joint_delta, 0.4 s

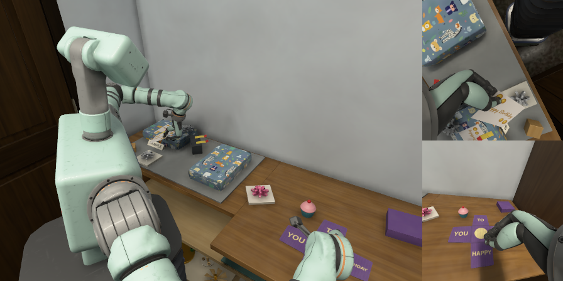R joints 13 65 -1 114 95 -65 55, 474 -302 161, 1 56 -83, 100 -1 0, 0, tips 10 33 104, 18 39 104, 3 41 105. L joints 21 88 -21 115 127 -127 36, 299 461 139, -63 55 -56, -42 37 83, 0, tips 13 -33 104, 17 -41 105, 4 -42 105. Torso joints 237. Base. Camera 62 -640 750, 33 80 -50, 91 -41 -5

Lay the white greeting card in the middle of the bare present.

R499499501500500501499501t501503499i500502500m500499500 L796369279313607425805500t501492497i500505498m500502499 B500500500
